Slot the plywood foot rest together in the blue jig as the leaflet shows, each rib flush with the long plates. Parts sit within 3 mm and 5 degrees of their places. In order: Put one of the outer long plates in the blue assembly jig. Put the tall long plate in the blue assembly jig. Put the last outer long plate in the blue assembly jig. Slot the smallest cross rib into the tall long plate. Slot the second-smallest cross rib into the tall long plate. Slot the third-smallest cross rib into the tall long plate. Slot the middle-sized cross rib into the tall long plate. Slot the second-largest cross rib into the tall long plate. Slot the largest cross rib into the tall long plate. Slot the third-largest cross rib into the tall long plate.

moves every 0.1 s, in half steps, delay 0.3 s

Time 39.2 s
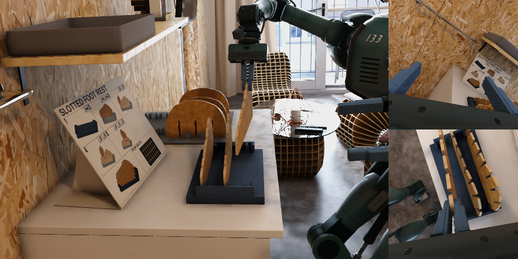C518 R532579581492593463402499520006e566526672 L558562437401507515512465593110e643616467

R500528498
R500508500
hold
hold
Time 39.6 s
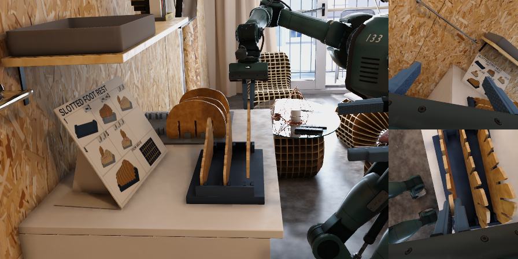C518 R533591578495593464401499512006e561530668 L558562437401507515512465593110e643616467

R500510500
R502522500
R502530500500498498500
R500530500
R500526498498500500500
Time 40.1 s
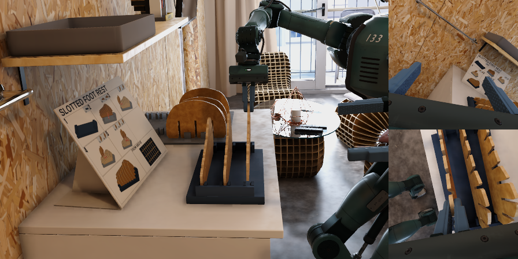C518 R533593578494593464401499512006e561532668 L558562437401507515512465593110e643616467

R501520496
R500518498496500501500
R500520502496500499500
R501522506494500499500
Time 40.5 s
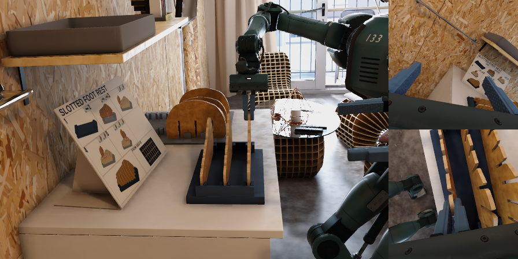C518 R533599577495593463401499512006e560534667 L558562437401507515512465593110e643616467

R501520506494500501500
R501512504496500501500
hold
hold
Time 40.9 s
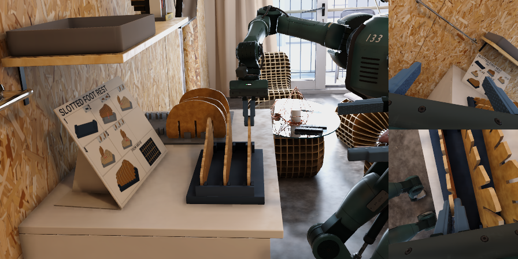C518 R533603578495591460401499512006e560537669 L558562437401507515512465593110e643616467

hold
R500504502500500500512
hold
hold
hold
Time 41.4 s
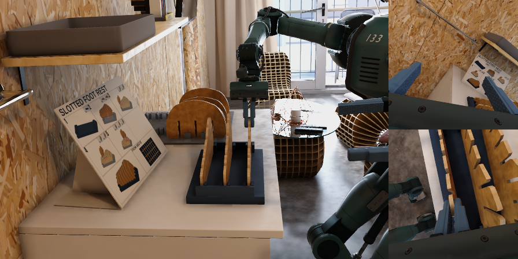C518 R533604578494591459401499512008e561538670 L558562437401507515512465593110e643616467

R498488500
R499468502
R497456511500504500500e513480511
R495458524500508500500e521478520
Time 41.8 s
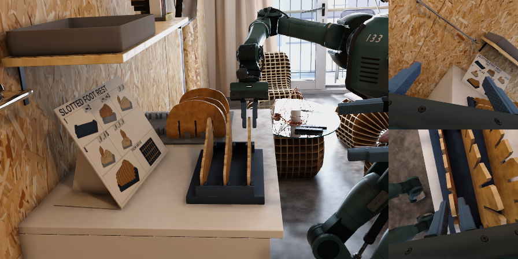C518 R533604578494591459401499512018e561538670 L558562437401507515512465593110e643616467

R491470541500514500500
R489486558500520500500
R484498578500526500500
R480508597500532500500
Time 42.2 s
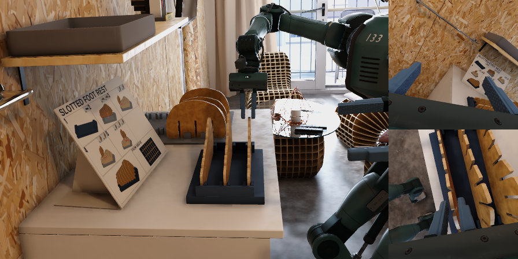C518 R532596581493591459401499515018e563535672 L558562437401507515512465593110e643616467

R479514608500536498500
R478514612500538500500e569520555
R478510612500538500500
R479508610500538500500
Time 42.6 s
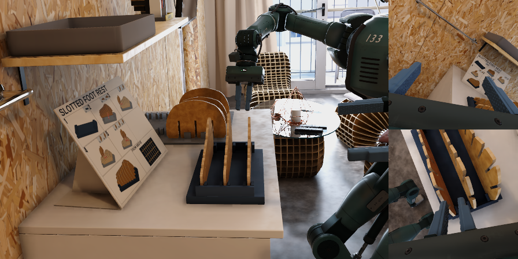C518 R528596600484591461407499536018e577538687 L558562437401507515512465593110e643616467

R478508614500538500500
R476506615502538500500
R476506613502538500500
R478508612502538500500
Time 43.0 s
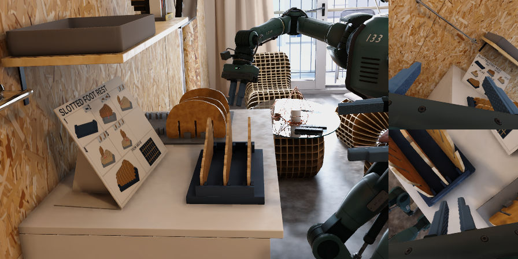C518 R524598624474590466421500561018e592544697 L558562437401507515512465593110e643616467

R478508614500538500500
R476506615500538500500
R476508613502538500500
R478508612502538500500
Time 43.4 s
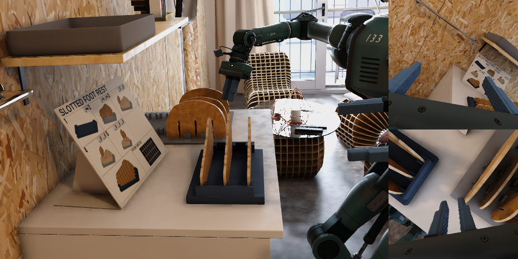C518 R519599648466591475441500581018e603549701 L558562437401507515512465593110e643616467

R478508612502538500500
R482510611502538500500
R481516601502538500500
R483526591500538502500
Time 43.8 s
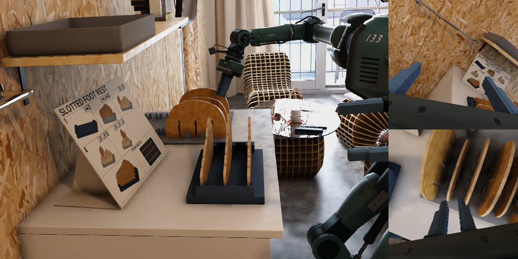C518 R514601673460591485466500594018e608552702 L558562437401507515512465593110e643616467

R484536570500534502500
R487542546500530502500
R487544524501524504500
R489548513501520504500e485494496 Le500500500
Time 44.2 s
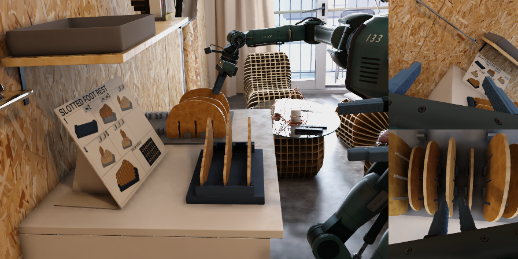C518 R510604692458591495490500599018e608552702 L558562437401507515512465593110e643616467

R491538506500514502500
hold
R500504500
R500500500
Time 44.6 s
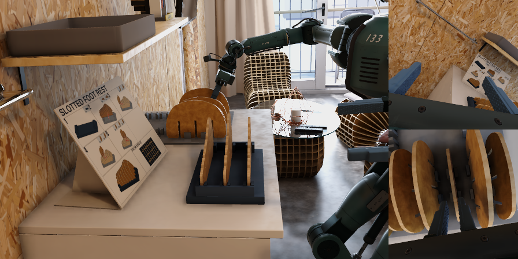C518 R508614699457590503509501600018e605552702 L558562437401507515512465593110e643616467

hold
R496506501
R492516502500502502500
R488526503
R488528501
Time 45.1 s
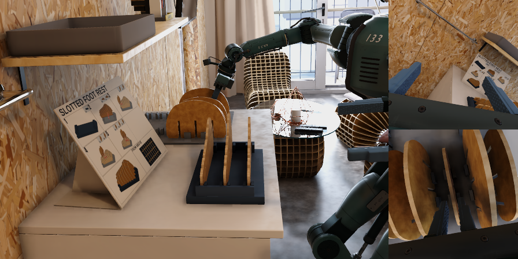C518 R507616699456590505511500599018e604551702 L558562437401507515512465593110e643616467

R490522500
R494514501
R496506501
hold
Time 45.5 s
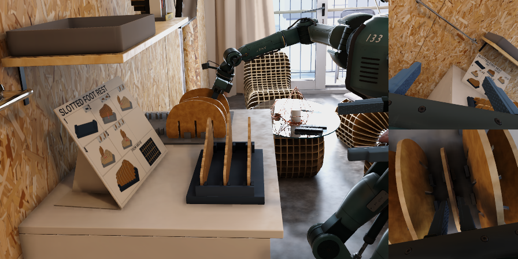C518 R504621699456589505512500599018e600551701 L558562437401507515512465593110e643616467

R500500500
R500500500500500500482
hold
hold
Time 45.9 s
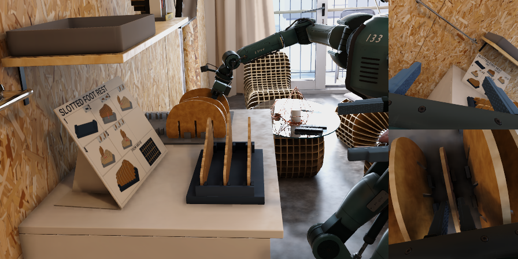C518 R503623700456589505512500599018e600551700 L558562437401507515512465593110e643616467

hold
R500498500
R500484500
R500466500
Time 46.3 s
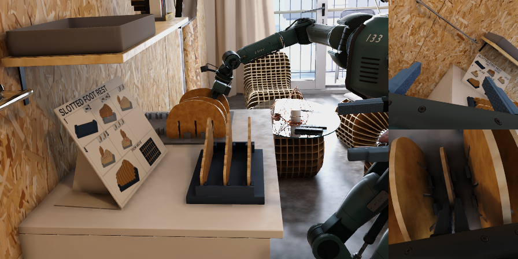C518 R503623700456589505512500599006e600551700 L558562437401507515512465593110e643616467

R500448500
R501436498
R507424486500502500500
R514418474500502502500
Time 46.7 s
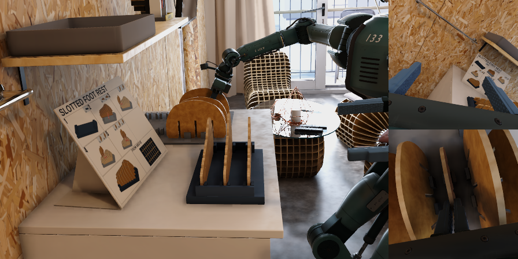C518 R504619700456589505512500599005e601551701 L558562437401507515512465593110e643616467

R521414458503502503500
R527414448503504503500
R531422435501504504500
R533434424501502504500
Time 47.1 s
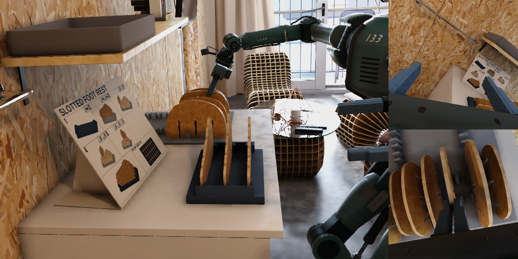C518 R506601696455589506513500599005e606550702 L558562437401507515512465593110e643616467

R534450410499500504500
R531462400499498504500
R528476394499498502500
R523482390498498500500
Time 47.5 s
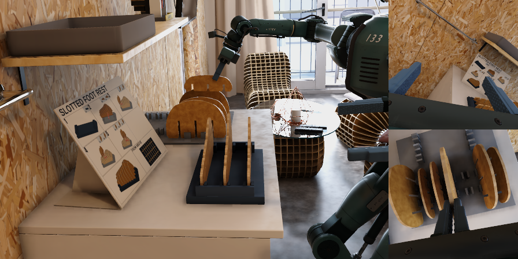C518 R512587684452588508515499599005e609551703 L558562437401507515512465593110e643616467

R514488388
R508492387498498499500e437460476
R503494386e430448468
R502492388500500498500e422450457
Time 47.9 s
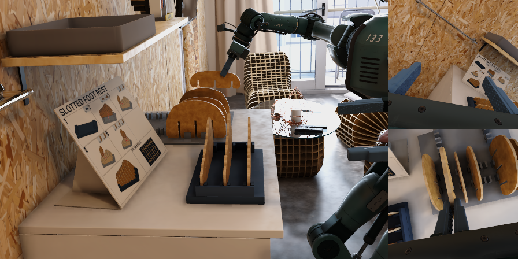C518 R518581661450586507515500599005e604548702 L558562437401507515512465593110e643616467

R502492388499500496500e417456448
R499494387e419454439
R499492387500498498500e421454429
R499492387e425458421
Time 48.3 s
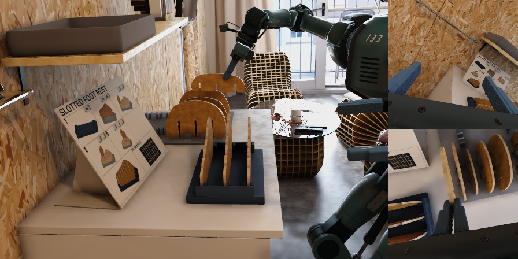C518 R519579637451587507514500599005e589538695 L558562437401507515512465593110e643616467

R499496387e430466414
R497498387500500498500e435472409
R497502387e442476405
R499504387498498499500e449480401
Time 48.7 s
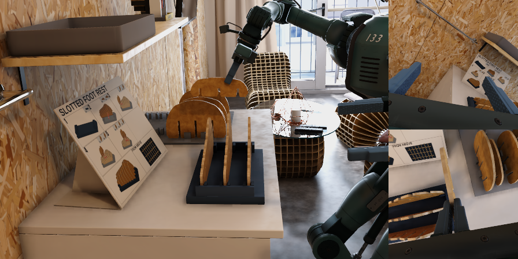C518 R519577613453588506513500599005e572528679 L558562437401507515512465593110e643616467

R500508391
R499512393
R499518393
R500520391500498500500
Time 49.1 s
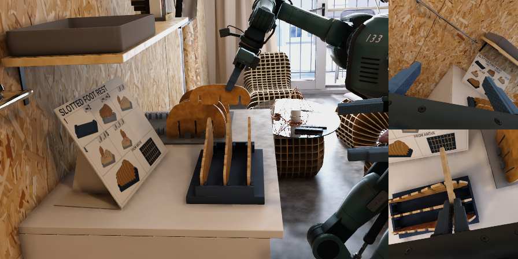C518 R519578588454589506513500599005e559523659 L558562437401507515512465593110e643616467

R500524391
R500526391500500498500e491514393
R499532395e497518396
R500536399
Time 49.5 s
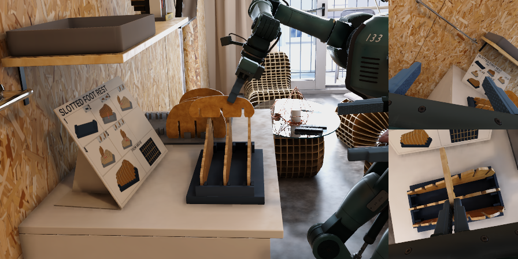C518 R519582562455589505512500599005e551524630 L558562437401507515512465593110e643616468

R500540416498498500500
R499544436
R499546461
R499544478
